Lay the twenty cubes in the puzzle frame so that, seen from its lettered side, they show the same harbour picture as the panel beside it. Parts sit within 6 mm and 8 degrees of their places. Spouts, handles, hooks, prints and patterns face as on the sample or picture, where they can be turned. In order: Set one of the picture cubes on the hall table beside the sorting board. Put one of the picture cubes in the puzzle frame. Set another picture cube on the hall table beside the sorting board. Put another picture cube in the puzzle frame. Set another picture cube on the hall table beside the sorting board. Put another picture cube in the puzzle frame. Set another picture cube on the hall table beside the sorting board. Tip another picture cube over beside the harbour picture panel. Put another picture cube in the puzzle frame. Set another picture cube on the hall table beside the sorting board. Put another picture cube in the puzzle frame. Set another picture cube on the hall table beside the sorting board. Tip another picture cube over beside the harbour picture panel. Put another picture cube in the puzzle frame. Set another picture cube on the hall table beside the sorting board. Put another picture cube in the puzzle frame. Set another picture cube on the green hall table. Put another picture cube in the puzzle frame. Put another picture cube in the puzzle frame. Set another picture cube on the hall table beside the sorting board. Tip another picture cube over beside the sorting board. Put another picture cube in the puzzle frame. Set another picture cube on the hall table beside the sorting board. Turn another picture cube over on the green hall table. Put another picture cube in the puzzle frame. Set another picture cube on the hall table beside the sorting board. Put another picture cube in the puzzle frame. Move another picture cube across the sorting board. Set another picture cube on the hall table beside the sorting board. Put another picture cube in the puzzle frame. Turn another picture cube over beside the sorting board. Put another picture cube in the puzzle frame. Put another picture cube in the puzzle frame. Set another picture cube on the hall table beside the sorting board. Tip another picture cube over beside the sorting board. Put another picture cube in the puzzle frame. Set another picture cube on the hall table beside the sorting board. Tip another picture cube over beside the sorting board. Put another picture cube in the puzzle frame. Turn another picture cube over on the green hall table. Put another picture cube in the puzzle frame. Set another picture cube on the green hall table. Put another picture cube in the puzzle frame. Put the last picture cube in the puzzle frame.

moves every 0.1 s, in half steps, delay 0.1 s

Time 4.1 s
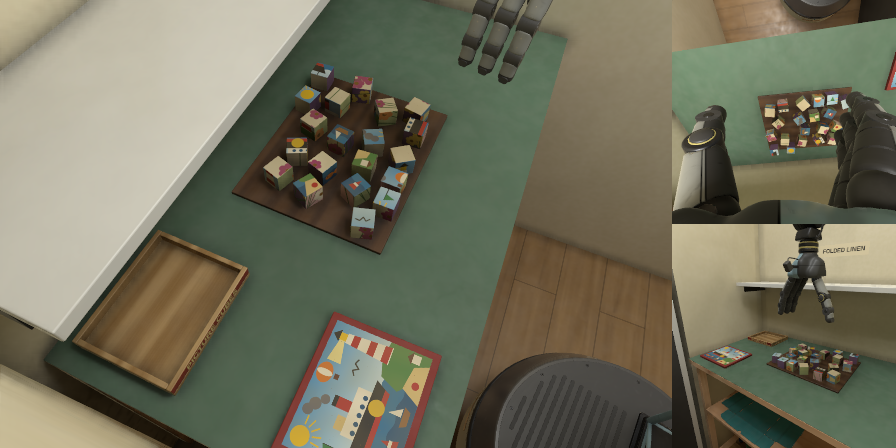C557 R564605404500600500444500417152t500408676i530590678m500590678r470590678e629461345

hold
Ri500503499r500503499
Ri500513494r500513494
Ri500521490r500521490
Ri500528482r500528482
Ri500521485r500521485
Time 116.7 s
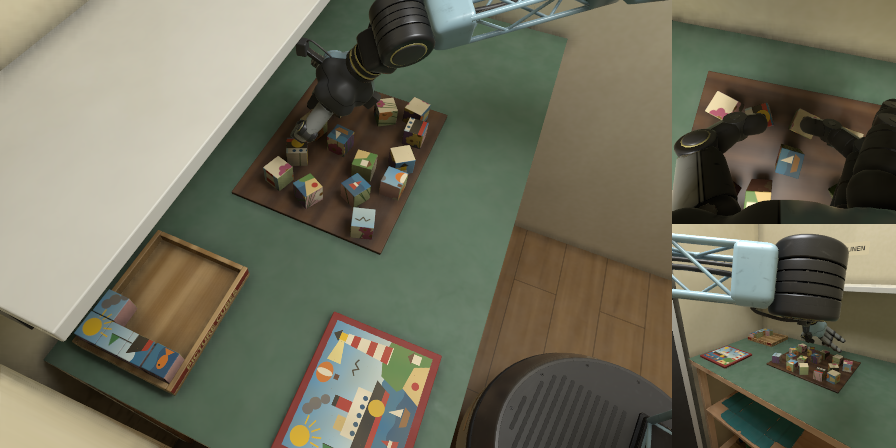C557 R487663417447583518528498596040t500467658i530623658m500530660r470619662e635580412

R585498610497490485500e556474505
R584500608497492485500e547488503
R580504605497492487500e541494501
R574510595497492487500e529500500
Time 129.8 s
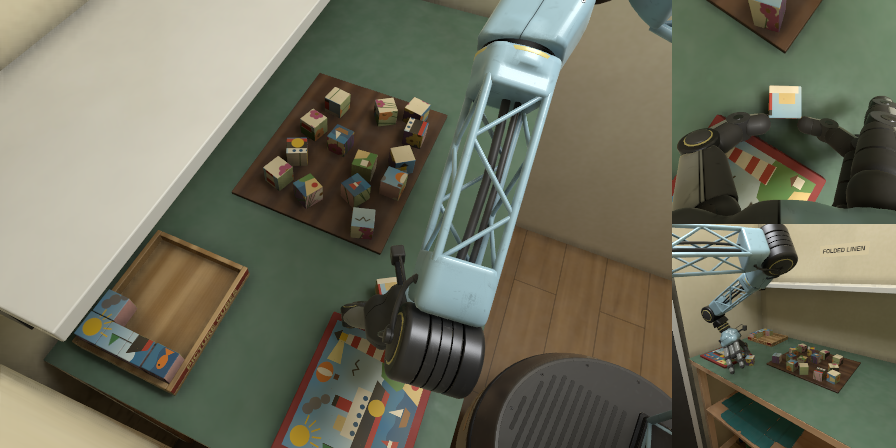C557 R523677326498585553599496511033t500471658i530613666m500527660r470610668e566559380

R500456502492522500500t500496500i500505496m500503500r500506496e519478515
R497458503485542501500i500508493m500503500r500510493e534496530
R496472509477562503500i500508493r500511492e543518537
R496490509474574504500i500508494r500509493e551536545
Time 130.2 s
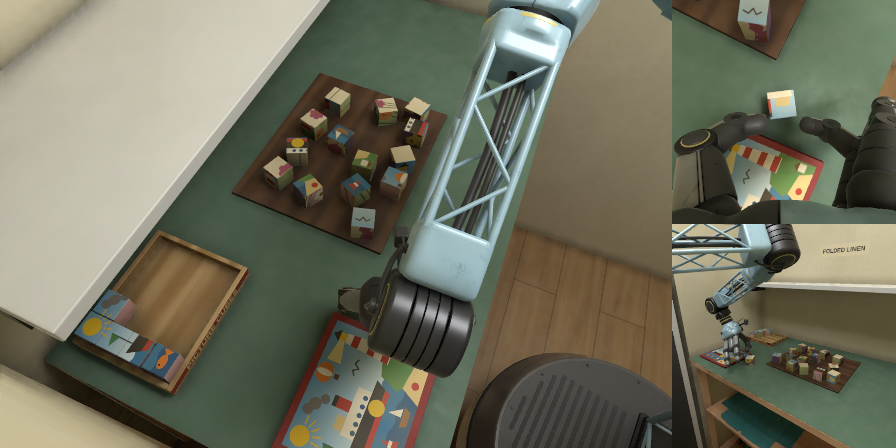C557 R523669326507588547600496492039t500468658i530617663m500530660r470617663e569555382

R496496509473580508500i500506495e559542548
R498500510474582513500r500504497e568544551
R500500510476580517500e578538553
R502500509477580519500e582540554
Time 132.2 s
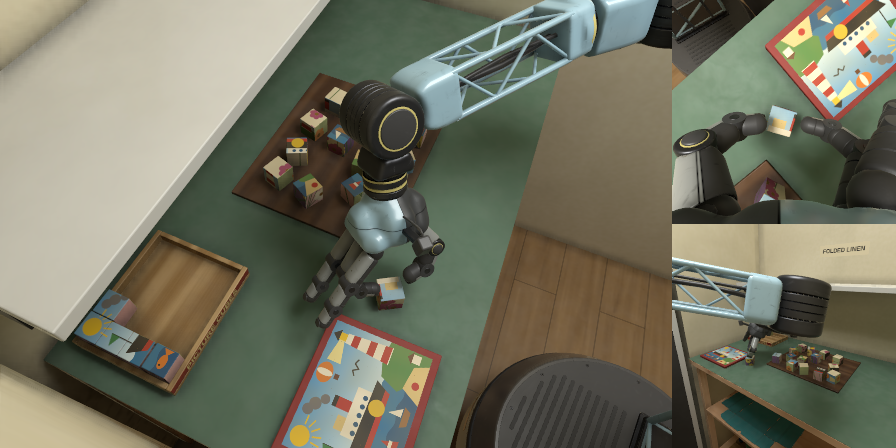C557 R522669330514589456406497465041t500467658i530625657m500531660r470624658e617592407

R503504507453536489500e559542501
R501502504468526495500e540508505
R500500500484514498500
R500502500
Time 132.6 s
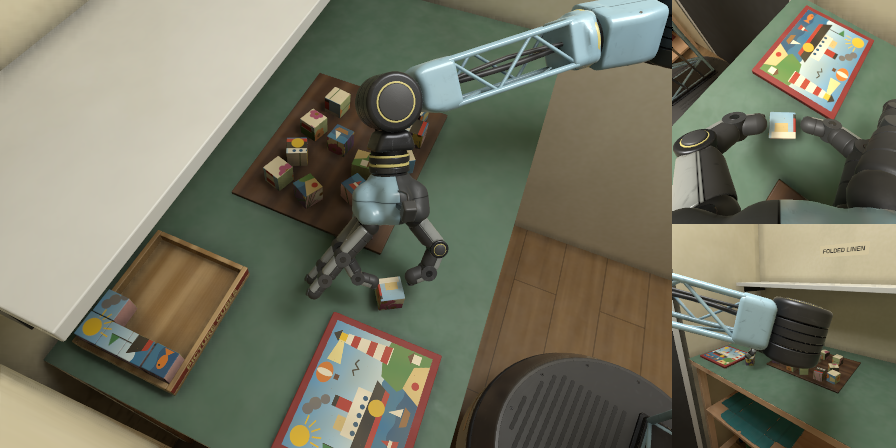C557 R522669331507572431401498489041t500467658i530625657m500531660r470624658e628602407

hold
hold
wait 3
R500510500500494500500
R498520500498488500500
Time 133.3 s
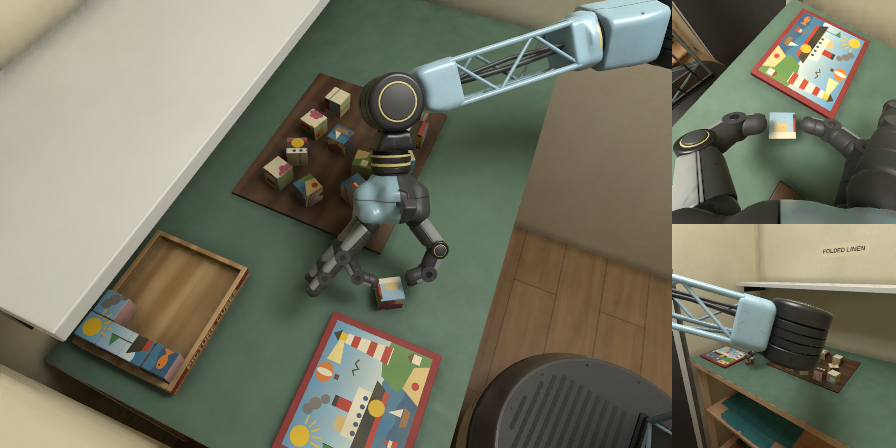C557 R522669331506571430401498489041t500467658i530625657m500531660r470624658e630602407

R499524498e476498497
R499522498500496500500t500503500m500498500e484488500
R502514500t500506500m500495500e493488503
R502508500
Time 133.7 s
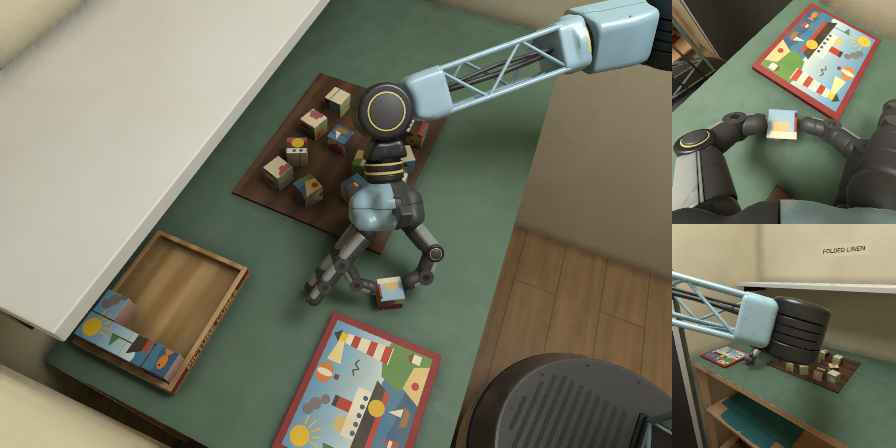C557 R522674331510570430401498484039t500468658i530625657m500530660r470624658e626602406

R500504500m500495500
Rt500499500m500499499
R500500500t500499500i500495504m500498499r500498502
Ri500493506r500496503
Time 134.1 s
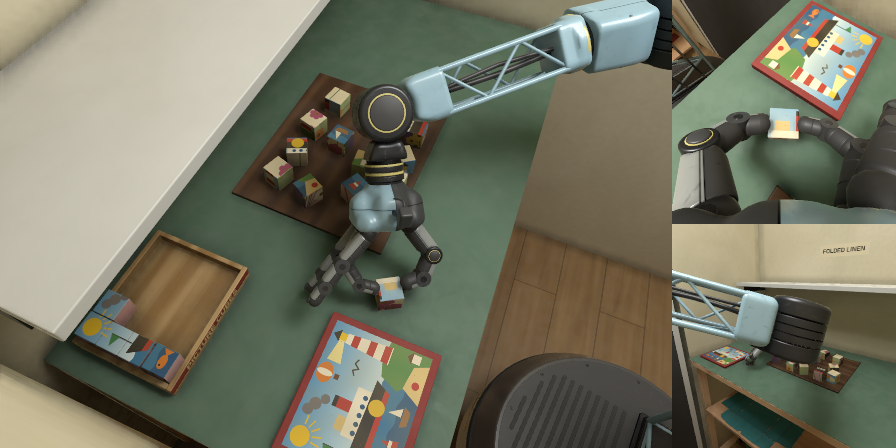C557 R522674331510571430401498484033t500471658i530625657m500527660r470623658e626601407

R500498500t500502499i500493506m500497499r500495504
R500496500i500492506r500496503
R500494500r500494504
R500492500r500494505
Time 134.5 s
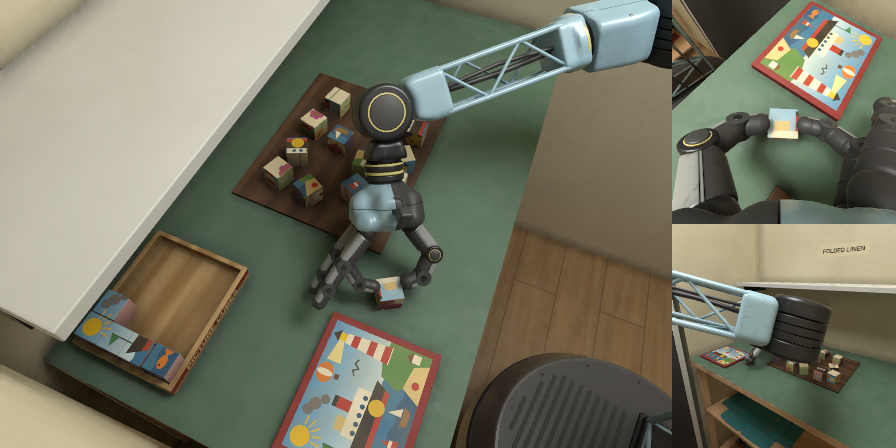C557 R522674331510571430401498484032t500471657i530616664m500526660r470618662e626601407

R500480500i500496503r500494505
R498464500r500495503
R486440497500508500500r500500499e503472507
R466426496500522500500e506470508
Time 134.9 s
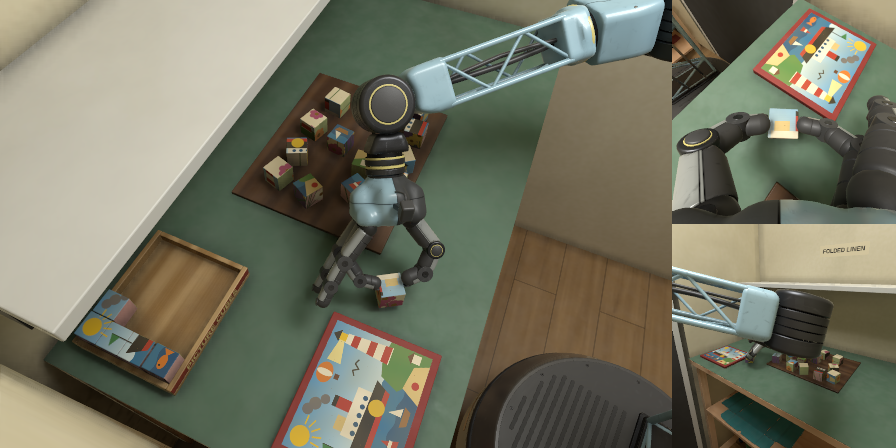C557 R522669331510571430401498484032t500471657i530611667m500526660r470611668e626599407

R430444492500546500500r500499500e507480506
R400474489498566500500e503490503
R384494487498576500500e496490501
R384498485500578502500e487472503
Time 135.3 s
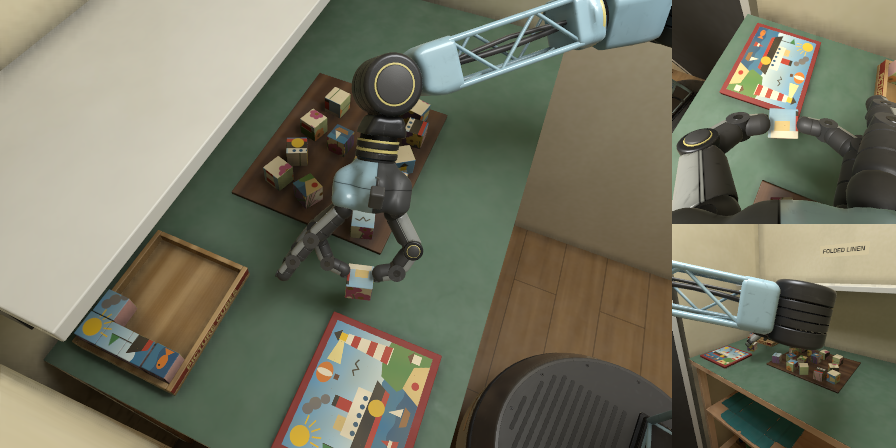C557 R506660329486571431402499518032t500471657i530611668m500526660r470611667e626594408

R398500487500568502500e477460503
R416500489499556504500e471452501
R429500490499548504500e462446497
R435500489501544502500e452430495
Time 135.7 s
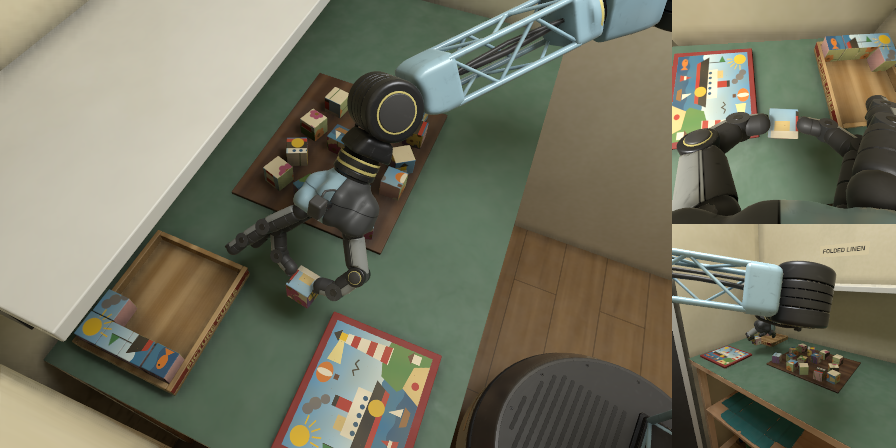C557 R486660327459571443418499558032t500471657i530611668m500526660r470610668e621587408

R441500488501540502500e448426492
R448500492500534502500e445430487
R454500493500532502500
R455500492500530500500
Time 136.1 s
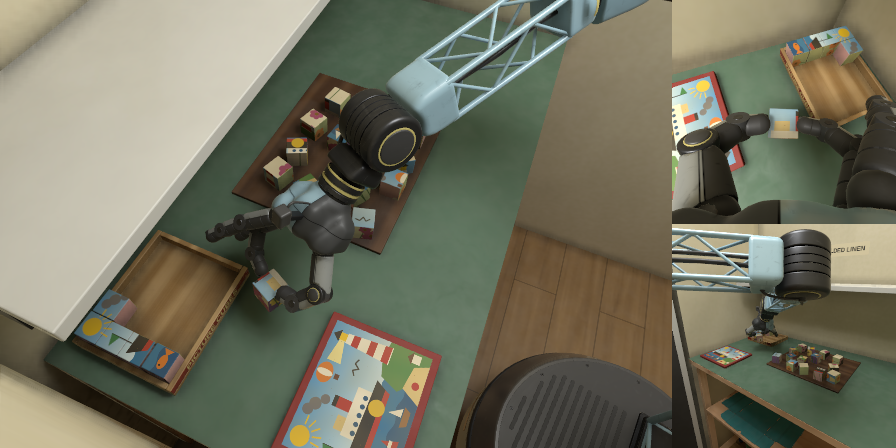C557 R475660325445571456436499577032t500471657i530611668m500526660r470610668e611574407

R453498489502530500500
R446500492502534500500
R440500492501540502500e491648488
R432500490500544502500
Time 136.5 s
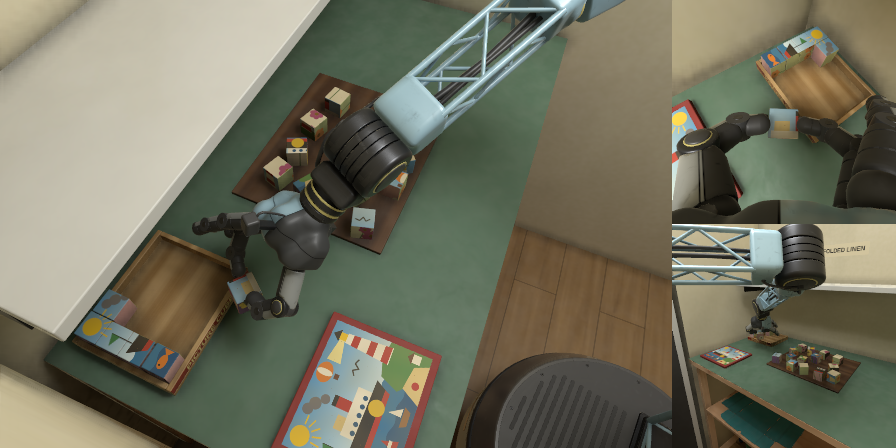C557 R465660324437571469454498589032t500471657i530611668m500526660r470610668e601569403

R426500493500548502500
R410498489501556502500
R405500486502560500500
R403502484502564500500
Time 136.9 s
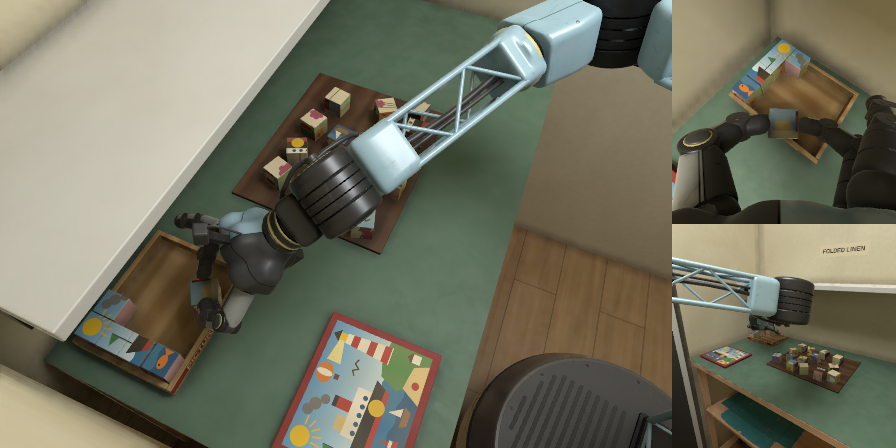C557 R451659322431571487480499598032t500471657i530611668m500526660r470610668e593593397

R405502486502562500500e391564405
R409502485501558502500e392552399
R423502488502550500500e403532404
R437500489504542501500
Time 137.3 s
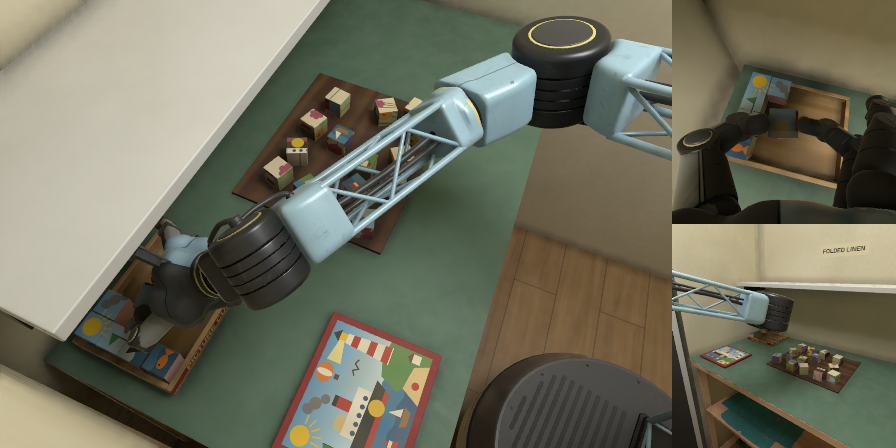C557 R430660320432571518525499597032t500471657i530611668m500526660r470610668e572604380

R461500493502528500500
R482502496
R498502501502504500500
hold
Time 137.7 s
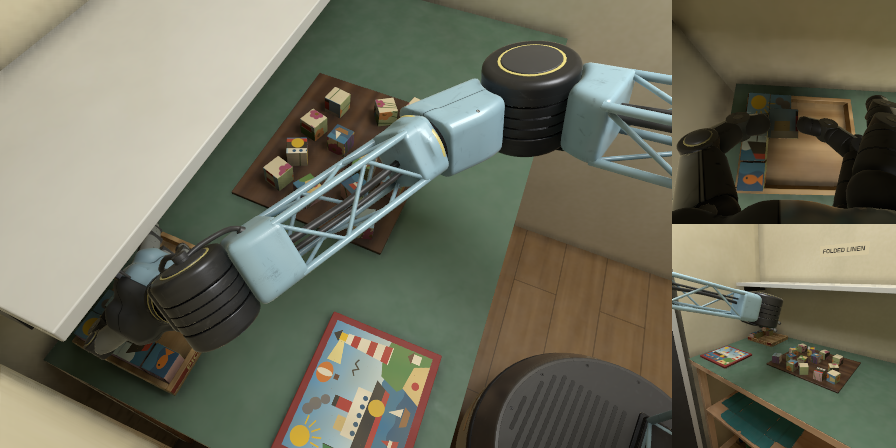C557 R423660319436571529540498592032t500471657i530611668m500526660r470610668e561605368

hold
hold
hold
R502504499
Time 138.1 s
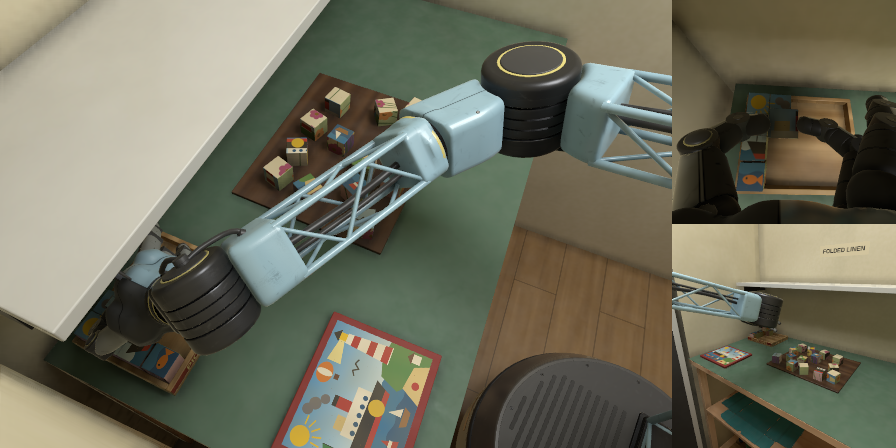C557 R423660319436571530540498591032t500471657i530611668m500526660r470610668e560605367

R503510497
R503518497
R502526499
R499534498
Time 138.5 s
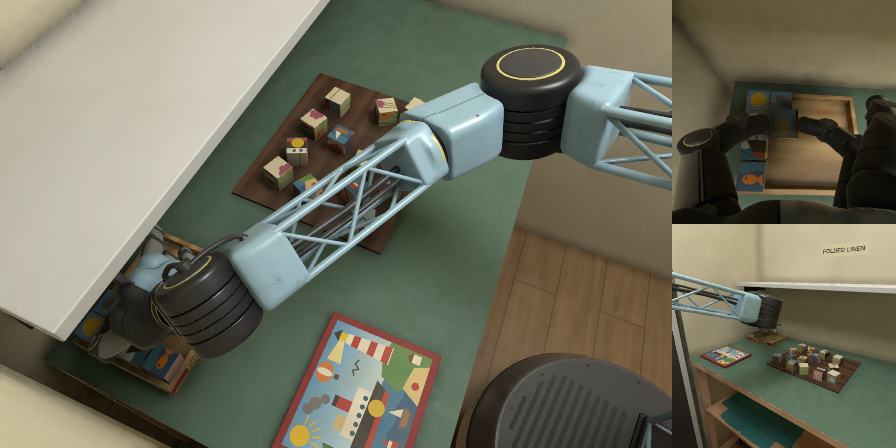C557 R424662318436571530540498591032t500471657i530611668m500526660r470610668e561606367

R496538499
R494536499
R494528499
R492518498
